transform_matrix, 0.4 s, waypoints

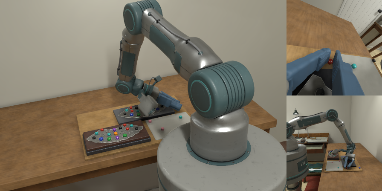R 529 73 27, -9 -87 -48, -99 0 17, 11. Base. Camera -724 154 755, 88 5 -47, 1 -100 -8
matrix: 0.145 -0.986 -0.086 0.529 -0.492 0.004 -0.871 0.073 0.858 0.169 -0.484 0.027; gripper: 0.011
base: 0.000 0.000 0.000

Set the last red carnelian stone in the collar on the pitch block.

matrix: 0.120 -0.984 -0.131 0.519 -0.500 0.054 -0.864 0.088 0.858 0.169 -0.485 0.049; gripper: 0.006
